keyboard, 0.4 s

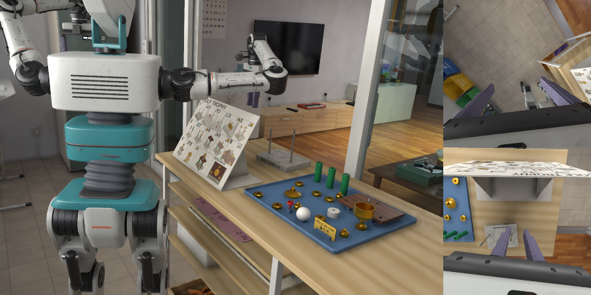R 146 310 1542, 0 100 0, -40 0 92, 35. L -596 185 1632, 0 100 0, 100 0 4, 128. Base. Camera 567, 1 32 95, 100 -5 0

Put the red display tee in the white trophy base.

R> d52 f34 s44 e33
